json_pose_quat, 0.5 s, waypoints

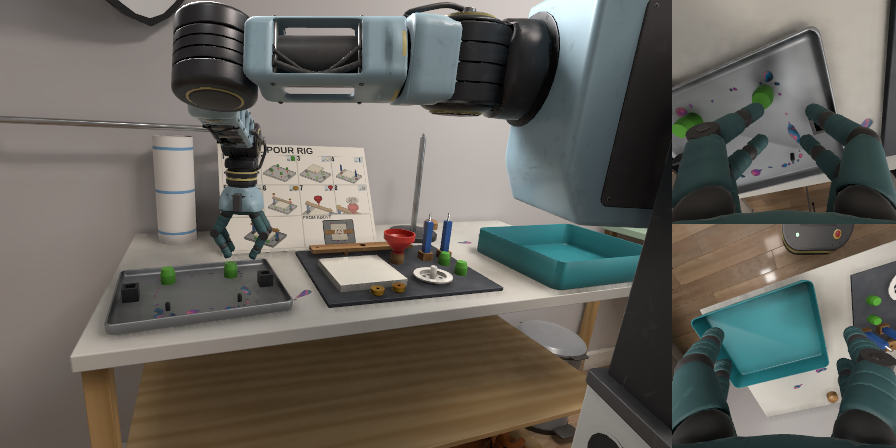R 441 -207 289, 0 0 -100, 0 100 0, 112, tips 19 -66 131, 19 66 131, -19 66 131, -19 -66 131. L 360 546 73, 1 0 -100, 0 -100 0, 39, tips 18 28 131, 19 -27 131, -19 -25 131, -19 25 131. Base. Camera -390 389 338, 96 -4 -26, -3 -100 6
{"right": {"position": [0.441, -0.207, 0.289], "rotation": [0.001, 0.000, -1.000, 0.001], "gripper": 0.112, "thumb": [0.019, -0.066, 0.131], "index": [0.019, 0.066, 0.131], "middle": [-0.019, 0.066, 0.131], "ring": [-0.019, -0.066, 0.131]}, "left": {"position": [0.360, 0.546, 0.073], "rotation": [0.002, -1.000, 0.002, -0.004], "gripper": 0.039, "thumb": [0.018, 0.028, 0.131], "index": [0.019, -0.027, 0.131], "middle": [-0.019, -0.025, 0.131], "ring": [-0.019, 0.025, 0.131]}, "base": [0.000, 0.000, 0.000]}

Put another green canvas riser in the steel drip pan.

{"right": {"position": [0.441, -0.208, 0.289], "rotation": [0.001, 0.000, -1.000, 0.000]}, "left": {"position": [0.384, 0.343, 0.078], "rotation": [-0.001, -1.000, -0.019, 0.003], "gripper": 0.038, "middle": [-0.019, -0.026, 0.131], "ring": [-0.019, 0.026, 0.131]}}
